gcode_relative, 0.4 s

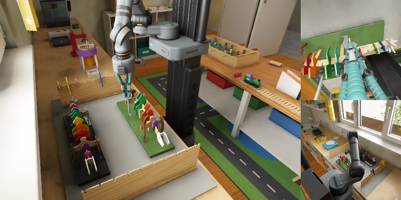R 459 242 168, -2 0 -100, 43 -90 -1, 8. Base. Camera 797 1036 710, -42 -71 -56, -86 51 0

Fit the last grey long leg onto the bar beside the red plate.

G91 G1 X0.0 Y0.3 Z-17.9 A0.1 B-0.6 C0.0 S0.0
